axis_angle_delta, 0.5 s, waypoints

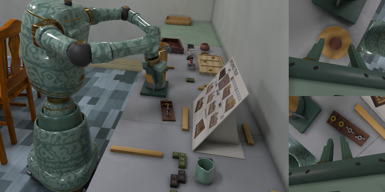R 603 -198 149, 22 32 -92, 82 -57 0, 18. L 531 223 74, 8 -37 -92, -98 -21 1, 60. Base. Camera 674 -1311 618, -11 89 -44, 99 14 4

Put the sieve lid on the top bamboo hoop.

right position: 0.0 0.1 0.0; rotation: -0.75 0.31 0.59 0.3
left position: 0.2 -0.2 -4.4; rotation: 0.45 -0.33 0.83 0.3
base: 0.0 0.0 0.0
